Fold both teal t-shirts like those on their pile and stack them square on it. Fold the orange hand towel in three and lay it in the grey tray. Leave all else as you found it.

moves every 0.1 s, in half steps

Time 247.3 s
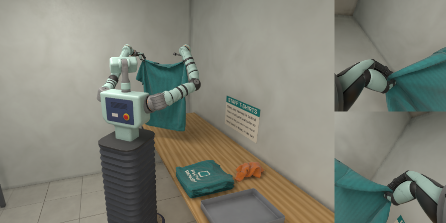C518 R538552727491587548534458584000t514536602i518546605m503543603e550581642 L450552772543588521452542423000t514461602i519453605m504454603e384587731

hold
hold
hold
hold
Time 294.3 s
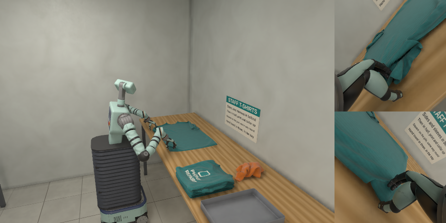C518 R508737701500600500596500530041t513512604i518566605m503567605e455716629 L461737811500600500404500471043t513488605i518433605m503433606e385689856

R498514499 L498508499
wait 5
R499498498
hold
hold
hold
hold
L500498500
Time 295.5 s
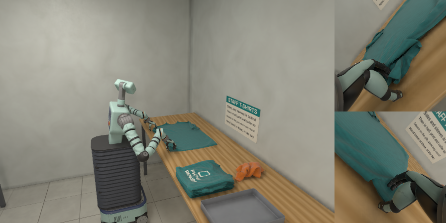C518 R508739700500600500595500530041t513512604i518566605m503567605e454716629 L461738811500600500404500470043t513488605i518433605m503433606e384690855

R500500500 L500500500
R500502500 L498500499
R498502499t500501500i500499500m500498500 Lt500499500m500501500
R498502499t500505500i500498500m500499500 Lt500495500i500503500m500502500
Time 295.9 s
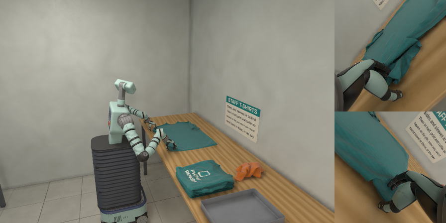C518 R508739701501600500596499530041t513512604i518566605m503567605e454717629 L461738811500600500404500470043t513488605i518433605m503433606e384690855

Rt500503500m500498500 L499500498t500497500i500502500m500503500
Rt500503500m500499500 Lt500496500i500503500
Rt500509499i500494500m500496500 Lt501489498i500507499m500505499
Rt499500500i500499500m500500501 L498498501t500499500i500502500m500501500
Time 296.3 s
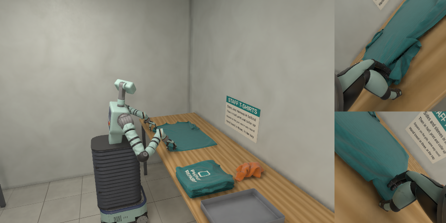C518 R508739701501600500596499530035t513517604i518564605m503565605e453717629 L461739811500600500404500470034t513483605i518436605m504436605e384691855

R498502499t500507499i500495500m500497500 L498500501t500502500
Rt501513497i500491498m500494499
Rt501515497i500489498 Lt500501500i500501500m500501500
R498500499t501514497i500490498m500494499 L499500498i500501500
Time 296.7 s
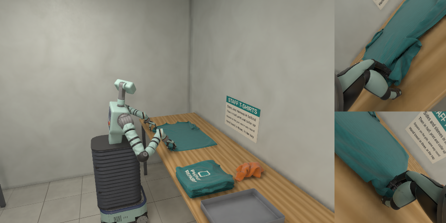C518 R508740701501600500596499530016t514529602i518556604m503560604e453717629 L461739811500600500404500470034t513484604i518438605m504437605e384691855

R498500499t500507498m500495499 Lt500497500i500503500m500503500
Rt500500501i500498500m500497500 Lt500497500i500502500m500501500
R498500499t499496502i500501501 L498500499t500490498i500506499m500503499
Rt499494502i500502501m500499501 Lt500498500i500502500m500501500
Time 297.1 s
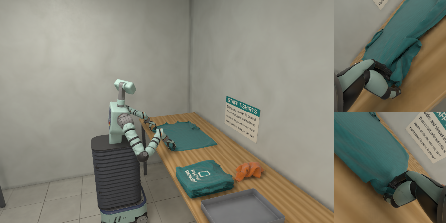C518 R508740700501600500595499530008t514533602i518551603m503557604e453717629 L461739811500600500404500470028t513480604i518440605m504439605e384691855

R498502501t499495502i500502501 Lt500492498i500506499m500504499
Rt500496501i500502501 L498502501t500504501i500499501m500500501
Rt500497501i500503501 Lt500502501i500500501m500502501
Rt500497501m500500501 Lt500497500i500502500m500501500
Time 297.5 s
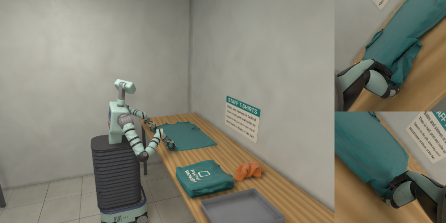C518 R508740700501600500595499530013t513528603i518552604m503556604e453717629 L461739811500600500404500470024t513478604i518443605m504441605e384691855

Rt500496501i500503501m500499501 Lt501487497i500508498m500505499
Rt500496501 Lt502479493i500513496m500507497
R498502499t500499501i500502502 Lt500501501i500502500m500503500
Rt500503500i500502501m500501501 Lt500501501i500500501
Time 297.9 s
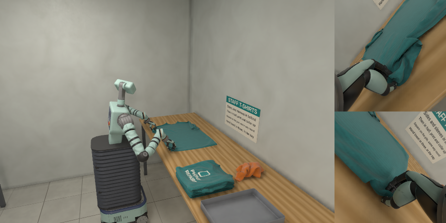C518 R508740701501600500595499530016t513525604i518552604m503556605e453717629 L461740811500600500404500470005t514466601i518450603m504447604e384691855

R498502499t501511497i500497499m500498500 Lt500496499i499504499m500502500
Rt502519493i500492497m500494498 L499502498t501487496i499508498m500504499
Rt501514495i500493498m500495499 Lt501491497i500506498
Rt500506498i500497499 Lt500497499i500503499m500501500
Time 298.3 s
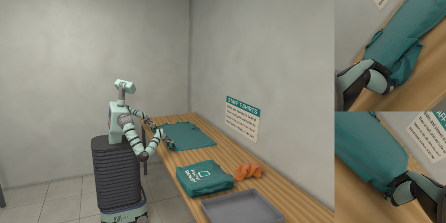C518 R508740700501600500595499530003t514536602i518549603m503553604e453717629 L461740811500600500404500470003t513466602i517451604m504450603e384691855

Rt500506498i500496499 Lt500497499m500501500
Rt501510496i499493498m500496499 Lt500496499
Rt501511496i499492498 Lt501493498i500505499m500502500
Rt501511495m500495499 L498502499t501488495i500508497m500503499
Rt501512495i500491497 Lt501488495i500509497m500503499
Lt501488495i500510497m500503499
R499504498t501513495i500490497m501496499
Lt501487495
R498502499 Li499510496m500503499
Rt501514494i499490496m500495499 Li499511496
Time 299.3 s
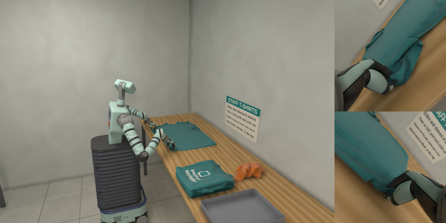C518 R508740700501600500595499530001t514536603i518549605m504550604e453717629 L461740811500600500404500470001t513465603i518451604m503452603e384691855

Ri499489496
Lt501486494m500503499
hold
Rt502515494
Rm500495498
hold
R499502498i500488495
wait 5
R500496500 L496492501
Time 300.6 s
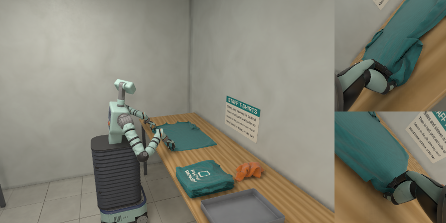C518 R508740700501600500595499530001t514536603i518549605m504549604e453717629 L461740811500600500404500470001t513465603i518451604m503452603e384691855

R500490500 L494480502
R503480497498500501500 L495462505m500503499
R505472496499500502500 L496448507
R506470498 L498446509499498502500
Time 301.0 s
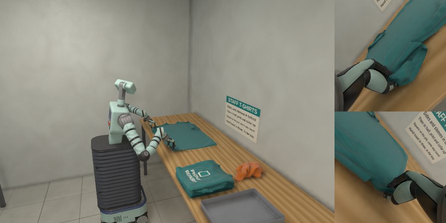C518 R509736700499600500595501530001t514536603i518549605m504549604e456715629 L461732812500600500404500470000t513465603i518451604m503452604e384685857

R508472498 L503446512m501504499
R513474501499500502500 L513450515499500502500
R515478502499500504500 L519454517499500504500i499512496
R519480501499500504500 L526456518499500504500
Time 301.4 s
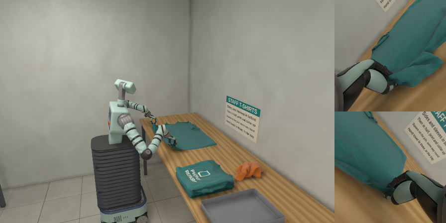C518 R512731700497600499595503530001t514536603i518549605m504549604e461713631 L463722815497600499405497470000t513465603i517452604m504453604e386677859

R519480503497500505500 L528458519499500504500t502485494
R519482503497500505500 L532462518497500505500m500504498
R519484503500500506500t501516493 L536464519498500507500t502484493i500512495
R521486502500500506500 L538468518500500506500
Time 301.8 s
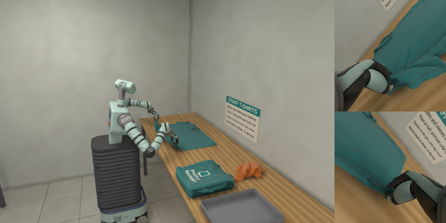C518 R516727701493600498595508530001t514536603i518549605m504549604e466710633 L471714820493600498405492470000t513465603i517452605m504453604e392673859

R524488504498500507500 L543474519497500505500
R526490505498500507500 L545480519498500507500
R527492507498500507500 L545486519498500507500
R527494507498500507500 L547488518498500507500
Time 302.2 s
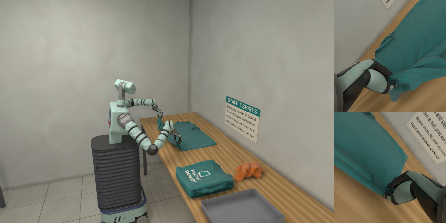C518 R522726703487599496595514529001t514536603i518549605m504549604e472706637 L481710824487599495406486470000t513465603i517452605m504453604e401673858

R527494507498500507500 L548492518500500506500
R527496507498500507500 L548494518500500506500
R524498506498500507500 L548498516499500504500
R522500506499500504500 L548504516499500504500
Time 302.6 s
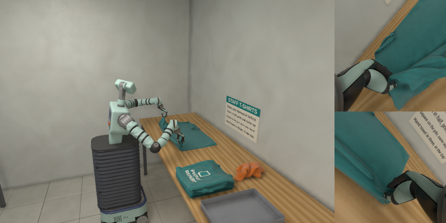C518 R529726704481598494594520529001t514536603i518549605m504549604e477704642 L492709828481598494406480471000t513465603i517452605m504453604e411674855

R521502507499500504500 L547510514499500504500m500504498
R520502505499500504500 L547512514499500504500
R520504505499500504500 L545516514499500504500
R518506505497500505500 L543520513499500504500
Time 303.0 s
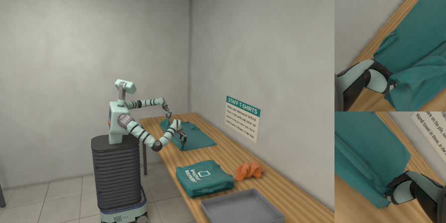C518 R533727706477597493593524529001t514536603i518549605m504549604e479703646 L503712832476597492407475471000t513465603i517452605m504453604e421677850

R516508504498500507500 L543524513499500504500
R516508504498500507500 L539530512499498504500
R516510504497500505500 L536534511499498504500
R514510505499500504500 L532538510501500504500
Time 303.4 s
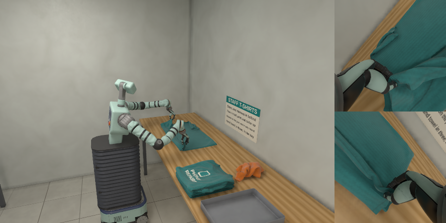C518 R537730707472595491591530528000t514536603i518549605m504549604e482702650 L512719835472595490409470471000t513466603i517452605m504453604e430679843

R511512503499500504500 L529540508501500504500
R511514503499500504500 L527542507499500504500
R509514504499500504500 L522542506499500502500
R507510502499500502500 L514532506501500502500
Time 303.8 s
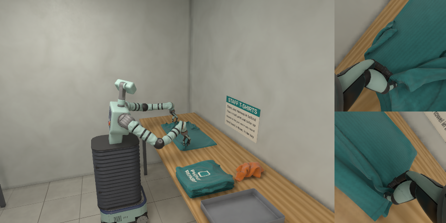C518 R540733708468594490590534528000t514536603i518549605m504549604e483701654 L518729837468594489410466472000t513466603i517452605m504453604e437682836

R502506501499500502500 L505520503
L500508500
R498498499
hold
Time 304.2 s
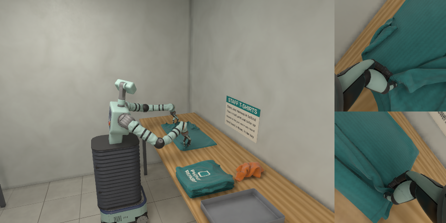C518 R541735708467594489589535528000t514536603i518549605m504549604e483701655 L520732837467594490410466472000t513466603i517452605m504453604e439683834

hold
hold
R500498500501500496500 L502500499
R502500499502500493500e493512504 L504502501501500496500
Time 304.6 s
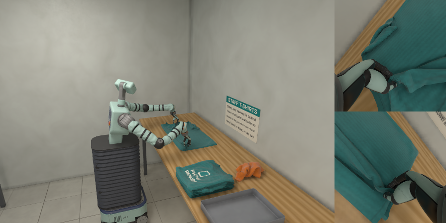C518 R541735708469594490590533528000t514536603i518549605m504549604e483702654 L520733837468594490410466472000t513466603i517452605m504453604e439683834

R504504499504502491500 L506504500502500493500
R504506501505502486500 L509508502504500491500
R504504501503500489500 L509506502
R502500499502500493500 L504502501501500496500
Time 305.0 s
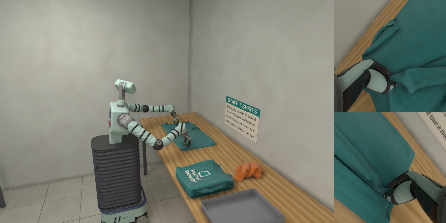C518 R543736709476597493593525528000t514536603i518549605m504549604e481705654 L523735838472596491409471471000t513466603i517452605m504453604e439684833

R500498500501500496500t501511496i499491497m500497499 Lt501489496i500509497m500502500
Rt500499499i500498499m500501500 Lt500499499i500502499m500498500
R498498499t499491501i500503500m500504501 Lt499507501i500496500m500494501
Rt499489501i500504500 Lt499509501i500495500m500494501
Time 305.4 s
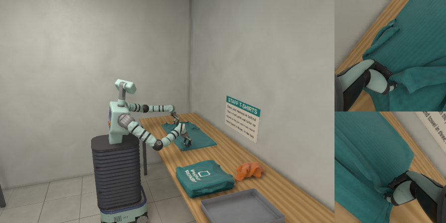C518 R543737709477597493593524528006t513532603i518550605m504551605e480705653 L523735838473596491408472471006t513469604i517451605m504450604e439684833

Rt499490502i500505501 Lt499509501i500495501
Rt500494501m500503501 Li500496501m500497501
Rt500496500i500504500m500504500 Lt500505500i500496500m500496500
hold
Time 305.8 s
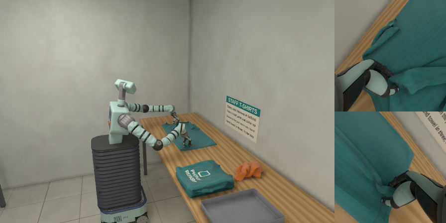C518 R543737708477597493593524528018t513524605i518555605m503555605e480705653 L523735838473596491408472471019t512477604i517445605m504445605e439684833

Ri500502500
Rt500498500i500502500m500502500 Lt500502500i500497500m500497500
Rt500496500i500504500m500504500 Lt500503500i500496500m500496500
hold
hold
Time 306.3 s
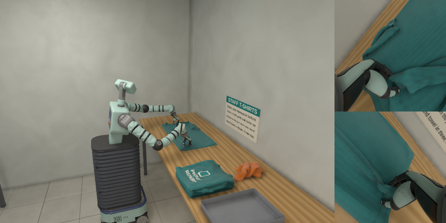C518 R543737708477597493593524528026t512520604i518559605m503559605e480705653 L523735838473596492408472471026t512480604i518441605m503441605e439684833

R498496501t500498500i500502500m500502500 Lt501502500i500498500m500499500
R502496501502500493500 L502498499503500495500m500499500
R507498502505500486500t500498500m500502500 L507498502503500489500t500502500m500498500
R518500503505500482500i500501500m500501500 L516498504504500484500
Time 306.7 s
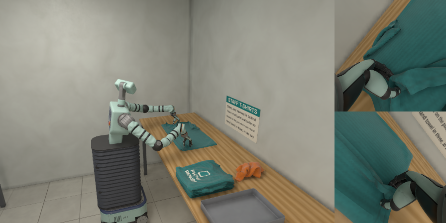C518 R544737709482598494594519529030t512518604i518561605m503561605e480706652 L524735838477597493407476471030t513481604i518439605m503439605e438685834

R529500508508500475500 L527496507505500482500m500499500
R536500511508500475500 L535492505504500484500
R541500512507500479500 L534484503505500486500
R543498513505500486500 L519470493505500486500t500495500i500502500m500501500
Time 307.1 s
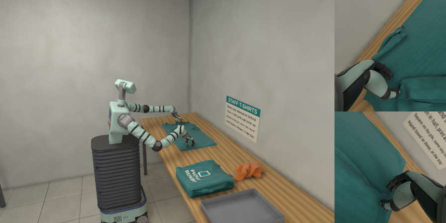C518 R553738712498600500596502529031t512517604i518562605m503561605e479707654 L532734840488599496405488470031t512482604i518439605m503438605e441684831

R541496514502500491500 L499458482503500489500t500498500i500501500m500502500
R535494513502500493500 L487454475504500491500t500497500i500502500
R530494510 L481458470502500491500t501492498i500506499m500504499
R522494506501500496500 L471476464500500494500t500501500i500499500m500501500
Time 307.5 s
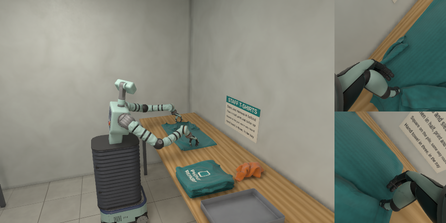C518 R562737714502600501596497529031t512517604i518562605m503561605e482704659 L531725835496600499405496470024t513478604i518442605m503441605e436684836

R516492506 L463490463501500496500t500495499i500503499m500502499
R509490504 L457496464t500502501i500500501m500501501
R505486503 L455498467t500499500i500501500m500500501
R504486501 L454500467500500500500t501494499i500504500m500502500
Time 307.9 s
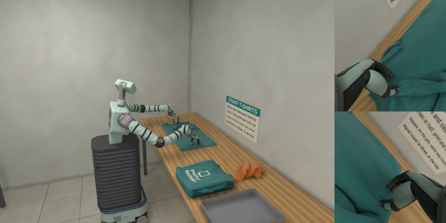C518 R565736716504600501595496529031t512517604i518562605m503561605e484703661 L523724827499600500405499470021t513477604i518443605m503442605e429687841

R504486501t500499500i500501500m500501500 L452500470t500499501i500503500m500504500
R504486501 L454500469t500498500i500502500m500502499
R504484501501500498500 L455502471498500501500t499502501m500501500
R507480502 L453506472t500499500i500501500m500501500
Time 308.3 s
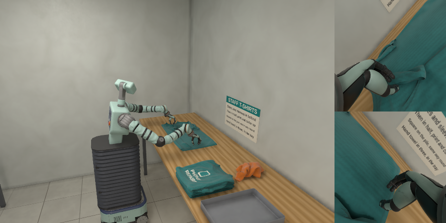C518 R567733716505600501595495529033t512517604i518562605m503562605e485701662 L513725820500600500405500470016t513474604i518446605m503445605e423688845

R511476503t501499500i500501500m500501500 L455512473500500500500t500494498i500504499m500503499
R514472505501500498500 L463524477t500498500i500503500m500504500
R516470506501500496500t500498500i500501500m500501500 L472536483t500496499m500501500
R520470505501500496500i500501500m500501500 L491542490t500503501i500499501m500500501
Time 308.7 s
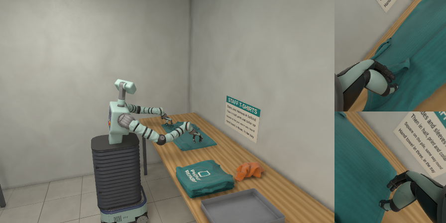C518 R570728717506600502595493530035t513516604i518563605m503563605e487698664 L505731815500600500405500470010t513471604i517449605m504448605e418692846

R522468506501500496500i500501500m500501500 L512540497t500499500i500501500m500501500
R521474507501500496500t500499500m500501500 L530524504t501492498i500506498m500503499
R518482505t500499500i500501500m500501500 L544506509t500501500i500501500m500501500
R513486503501500498500 L550498509t500494498i500504498m500502499
